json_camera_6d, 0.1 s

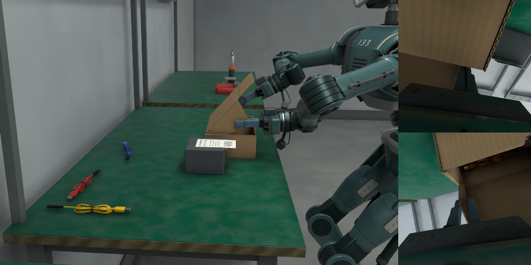R 151 -113 1538, -87 43 23, -14 24 -96, 16. L 123 -29 1326, -100 4 7, -5 29 -96, 2. Base. Camera 441, 0 -96 -27
{"right": {"position": [0.151, -0.113, 1.538], "rotation": [0.472, 0.869, 0.147, -0.140, 0.239, -0.961], "gripper": 0.016}, "left": {"position": [0.123, -0.029, 1.326], "rotation": [0.053, 0.956, 0.288, -0.054, 0.291, -0.955], "gripper": 0.002}, "base": [0.000, 0.000, 0.000]}

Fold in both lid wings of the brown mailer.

{"right": {"position": [0.157, -0.116, 1.536], "rotation": [0.471, 0.870, 0.147, -0.140, 0.239, -0.961], "gripper": 0.016}, "left": {"position": [0.123, -0.028, 1.326], "rotation": [0.060, 0.956, 0.287, -0.055, 0.291, -0.955], "gripper": 0.000}, "base": [0.000, 0.000, 0.000]}
